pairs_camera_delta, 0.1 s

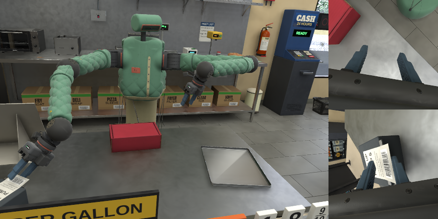R -508 232 819, -61 76 -21, 22 42 88, 34. L 125 -37 1306, -39 79 48, 69 -9 72, 62. Base. Camera 1445, 6 -92 -38

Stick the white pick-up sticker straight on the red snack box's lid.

R: position x=+1 y=-2 z=-2 rotation rx=-0.1 ry=-0.1 rz=+0.0 grip=-1 | L: position x=+0 y=+0 z=+0 | base forward=+0 left=+0 turn_left=+0.0
